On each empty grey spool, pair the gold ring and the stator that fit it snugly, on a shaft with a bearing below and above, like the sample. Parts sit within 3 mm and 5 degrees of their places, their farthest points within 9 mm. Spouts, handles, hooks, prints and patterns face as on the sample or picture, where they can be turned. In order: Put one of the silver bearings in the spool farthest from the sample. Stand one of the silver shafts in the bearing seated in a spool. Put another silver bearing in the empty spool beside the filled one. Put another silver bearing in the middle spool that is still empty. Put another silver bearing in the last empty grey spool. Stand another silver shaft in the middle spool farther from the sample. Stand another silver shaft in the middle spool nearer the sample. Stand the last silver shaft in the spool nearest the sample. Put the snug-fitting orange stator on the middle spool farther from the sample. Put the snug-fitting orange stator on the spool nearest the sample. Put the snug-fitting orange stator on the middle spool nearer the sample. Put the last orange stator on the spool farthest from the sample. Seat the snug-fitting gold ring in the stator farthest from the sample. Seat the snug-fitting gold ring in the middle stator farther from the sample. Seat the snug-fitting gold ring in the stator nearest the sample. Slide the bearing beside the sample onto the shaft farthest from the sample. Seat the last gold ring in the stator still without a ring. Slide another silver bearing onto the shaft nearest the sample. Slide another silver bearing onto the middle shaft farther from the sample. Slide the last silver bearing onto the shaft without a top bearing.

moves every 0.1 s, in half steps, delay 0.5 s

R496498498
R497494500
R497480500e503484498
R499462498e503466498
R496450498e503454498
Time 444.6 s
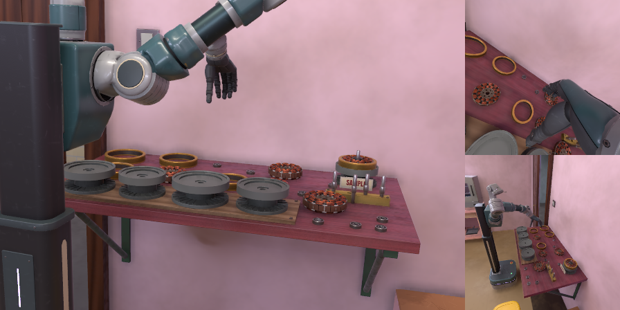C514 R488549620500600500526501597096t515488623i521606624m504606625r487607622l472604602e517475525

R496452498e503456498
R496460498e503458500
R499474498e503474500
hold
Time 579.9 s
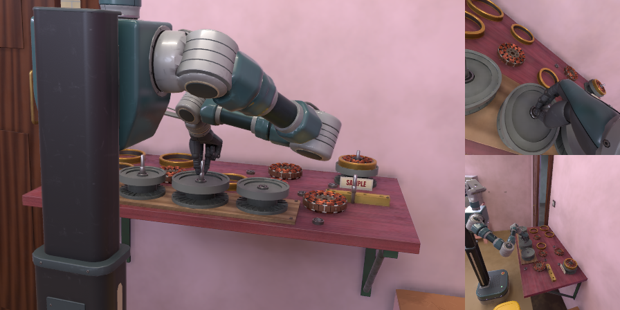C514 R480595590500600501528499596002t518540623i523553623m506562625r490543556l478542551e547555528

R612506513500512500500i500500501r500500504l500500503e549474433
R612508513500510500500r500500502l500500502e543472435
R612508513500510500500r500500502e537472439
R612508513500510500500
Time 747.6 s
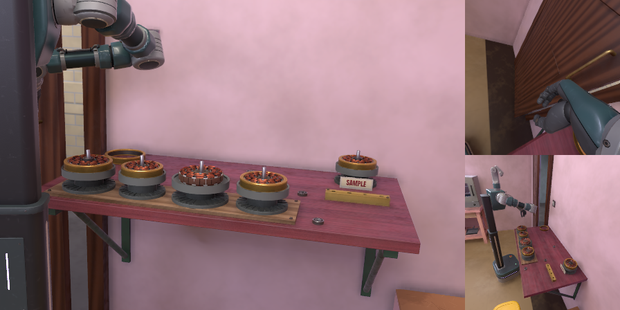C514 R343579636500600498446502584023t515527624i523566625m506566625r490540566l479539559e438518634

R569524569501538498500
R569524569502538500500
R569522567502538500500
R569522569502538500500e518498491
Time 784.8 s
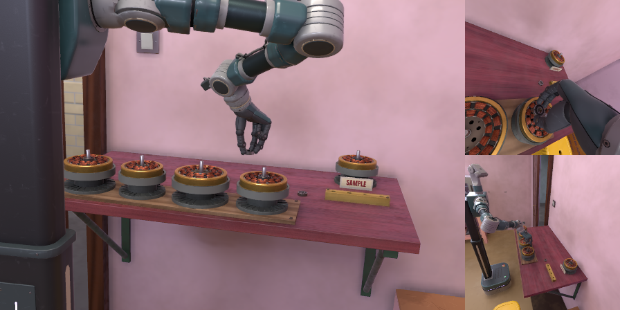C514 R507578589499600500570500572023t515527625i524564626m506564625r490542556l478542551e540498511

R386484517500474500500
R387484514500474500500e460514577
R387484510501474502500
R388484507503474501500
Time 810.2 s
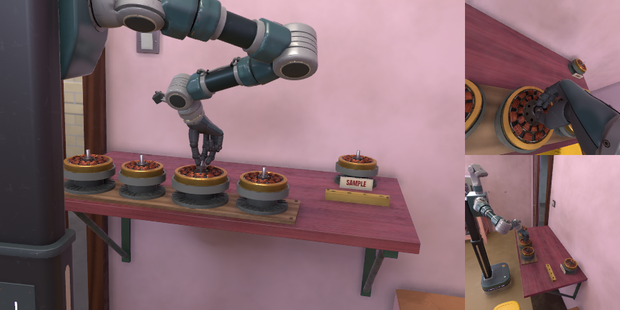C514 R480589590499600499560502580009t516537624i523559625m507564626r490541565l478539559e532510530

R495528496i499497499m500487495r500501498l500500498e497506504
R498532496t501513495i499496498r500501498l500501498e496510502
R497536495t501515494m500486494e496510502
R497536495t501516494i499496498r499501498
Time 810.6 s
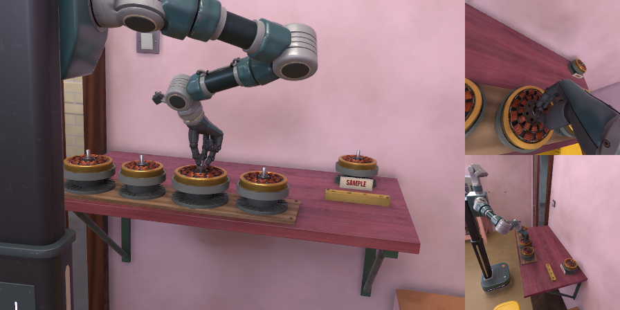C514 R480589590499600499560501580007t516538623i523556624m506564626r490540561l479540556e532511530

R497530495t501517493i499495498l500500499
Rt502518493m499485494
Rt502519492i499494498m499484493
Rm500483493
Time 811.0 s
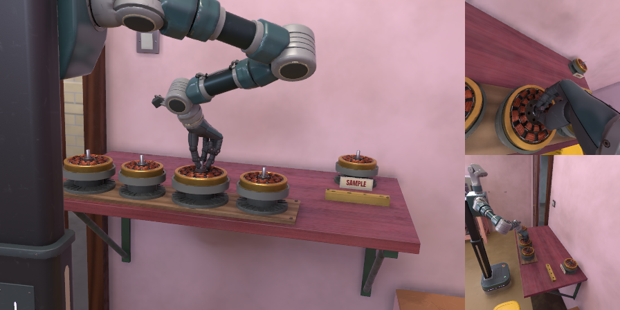C514 R480592590499600500560501580007t516538623i523556623m506564626r490541559l479541553e531511531

R498526496t503520492i499493498
R498512496t503521491m500482492r500501499l500501499
R498494496t502517494i499495498m499486495
R496470497t500506498i499498499m499495498r500500499l501500500
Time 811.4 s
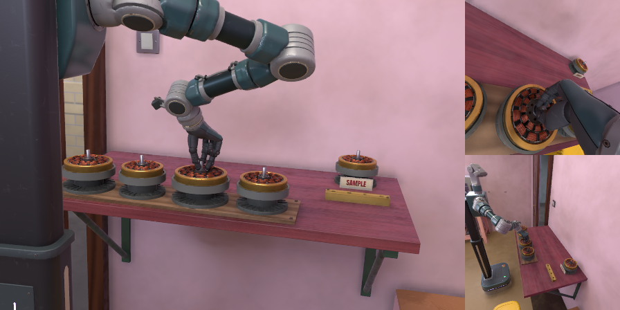C514 R480592590499600500560501580006t515539622i523556623m505564626r490542558l478541553e531511531

R495442496t500499500i500501500m500500499r500499501l500499501
R491414487t500497500i500501500m500505501
R485406476t499493501i500504501m500506501
R478406469t499487502i501512501m500509500r500500503l500500502e511462491
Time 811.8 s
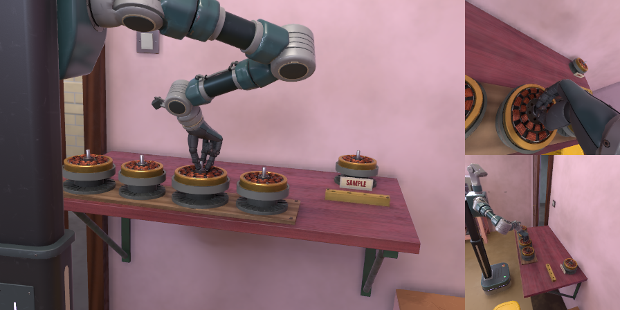C514 R480592590499600499560502580006t516539622i523556624m506564626r490543557l478542552e531511531

R473408467t499482502i501518502m501512500r500500504
R473414467498500501500t500480501i501519501m501514499r500499503l501498503
R474422469t500486501i500513501m500509500r500500502l501498503
R478438473i500507500r500500502l501499503
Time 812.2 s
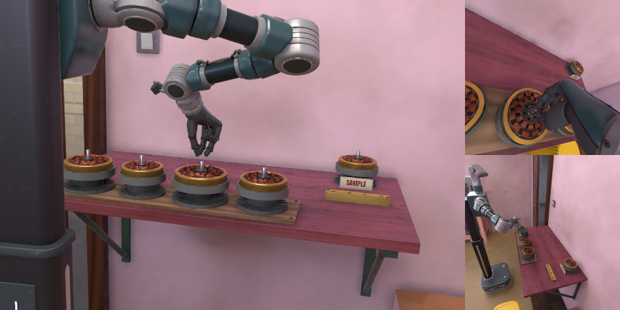C514 R479577588498600499560502580009t516537622i523557624m506565626r490541558l478541553e534506528

R485462485t500497500m500501500r500500502l501499502
R493486495r500500502l501500502
Rr500500502
Rr500500502
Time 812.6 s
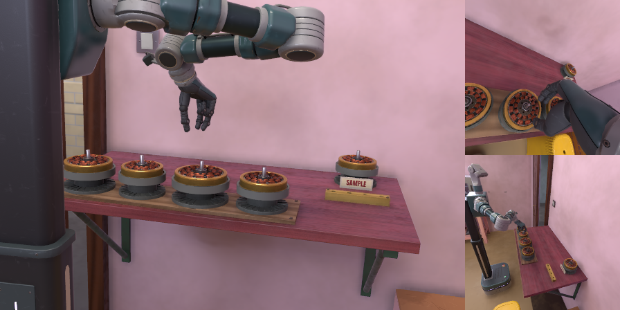C514 R474560581498600498560502580047t515517624i524577625m506580625r490541562l478539556e535500528

Rl500500501
Rr500499501
hold
hold
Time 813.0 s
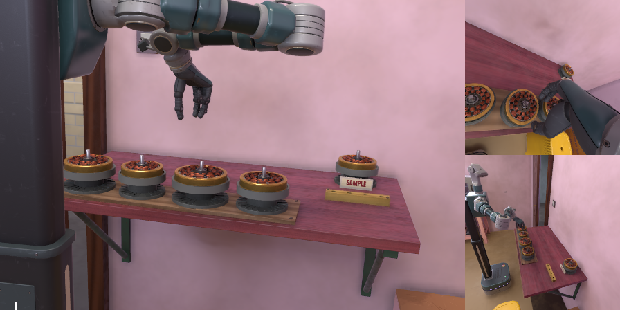C514 R472555580498600498560503580051t515514624i524580625m506580625r490541564l479539558e535499529

hold
hold
hold
hold
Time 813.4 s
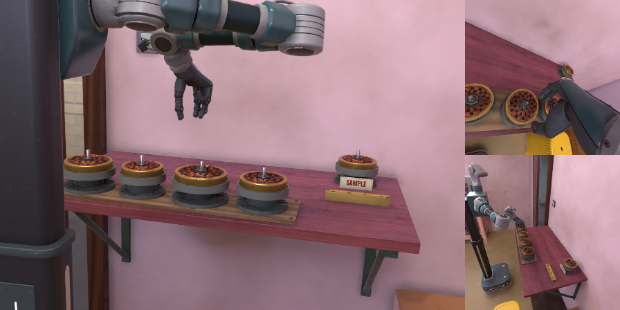C514 R472555580498600498560503580051t515514624i524580625m506580625r490540566l479539559e535499529

hold
hold
hold
hold
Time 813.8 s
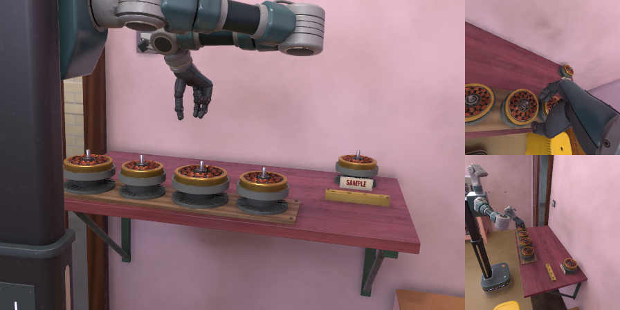C514 R472555580498600498560503580051t515514624i524580625m506580625r490540566l479539559e535499529

done
